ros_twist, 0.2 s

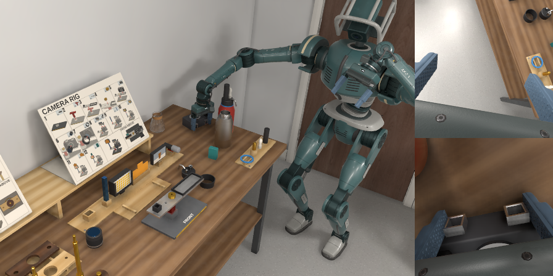R 508 -484 20, -1 -4 -100, 100 -5 0, 93. L 446 193 425, 62 -16 -77, -25 -97 1, 110. Base. Camera 1828 841 1120, -61 -59 -53, -72 69 5

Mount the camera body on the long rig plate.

right_twist: {linear: {x: 0.004, y: 0.002, z: 0.010}, angular: {x: 0.00, y: 0.00, z: 0.00}}
right_gripper: {position: 0.075}
left_twist: {linear: {x: 0.000, y: 0.000, z: 0.000}, angular: {x: 0.00, y: 0.00, z: 0.00}}
left_gripper: {position: 0.110}
cmd_vel: {linear: {x: 0.000, y: 0.000}, angular: {z: 0.00}}
